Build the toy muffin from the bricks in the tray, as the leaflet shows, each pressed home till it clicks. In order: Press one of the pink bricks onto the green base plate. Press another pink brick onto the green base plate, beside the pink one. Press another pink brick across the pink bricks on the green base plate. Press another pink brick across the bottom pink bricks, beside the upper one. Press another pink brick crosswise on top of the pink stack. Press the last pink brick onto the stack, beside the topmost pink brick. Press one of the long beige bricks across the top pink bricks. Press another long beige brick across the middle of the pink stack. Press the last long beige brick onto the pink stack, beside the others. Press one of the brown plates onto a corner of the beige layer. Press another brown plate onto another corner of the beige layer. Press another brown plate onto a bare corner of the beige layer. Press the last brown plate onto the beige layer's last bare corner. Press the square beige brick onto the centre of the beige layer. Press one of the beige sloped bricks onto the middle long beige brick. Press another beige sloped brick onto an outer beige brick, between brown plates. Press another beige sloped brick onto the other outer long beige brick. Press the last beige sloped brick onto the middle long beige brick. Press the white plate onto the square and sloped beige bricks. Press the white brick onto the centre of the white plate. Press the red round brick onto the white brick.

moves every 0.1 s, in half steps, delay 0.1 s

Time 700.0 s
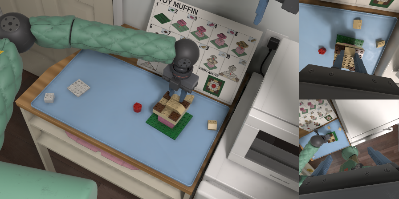C553 R578627394500600500578500438110e601618279 L535743438500600500582500443030e409675440

L501498497
L501498496
L499498496
L497500499
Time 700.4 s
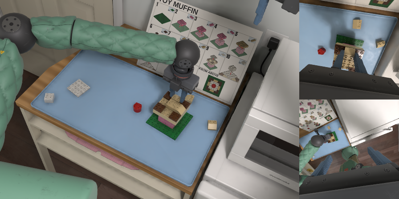C553 R578627394500600500578500438110e601618279 L535743438500600500582500443030e410675440

L497504499
L496508499
L496514499
L497518499
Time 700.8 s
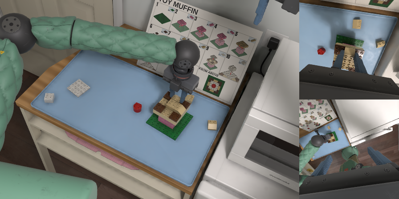C553 R578627394500600500578500438110e601618279 L535743438500600500582500443030e409676440

L497514499
Le509506501
L496506501
L496500501
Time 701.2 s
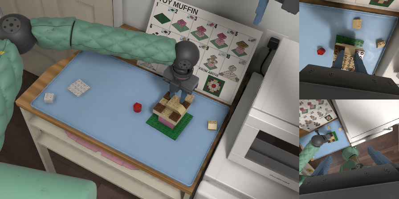C553 R577627394500600500578500438110e601618279 L535744438500600500582500443030e410676440

L496498501
L497498499502502499500
hold
hold
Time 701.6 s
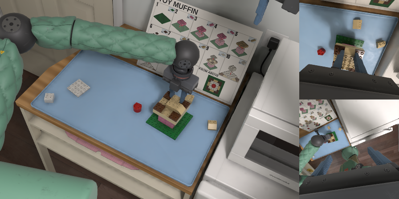C553 R578627394500600500578500438110e601618279 L535744438500600500582500443030e409675440

L497498499500500500510
L497498499500500500507
hold
hold
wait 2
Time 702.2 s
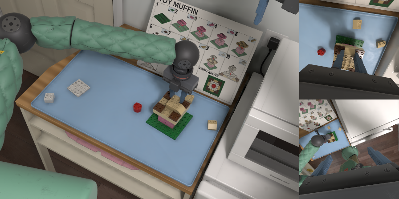C553 R578627394500600500578500438110e601618279 L535744438500600500582500443030e409675440

hold
hold
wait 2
L497486499
L499472498
